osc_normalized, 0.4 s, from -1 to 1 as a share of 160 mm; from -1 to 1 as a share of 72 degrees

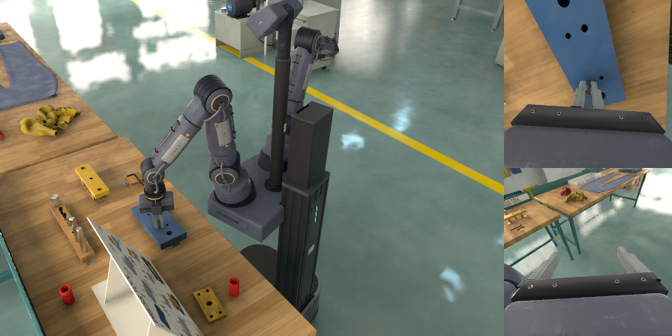R 270 -495 291, 78 45 -43, 50 -86 0, 110. L 139 460 51, 0 1 -100, -67 -74 -1, 8. Base. Camera -773 1174 1087, 48 -66 -58, -80 -60 2

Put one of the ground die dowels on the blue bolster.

[0.000, 0.000, 0.000, 0.000, 0.000, 0.000, -1.00, -0.004, -0.003, -0.034, 0.000, 0.000, 0.000, 1.00, 0.000, 0.000, 0.000]
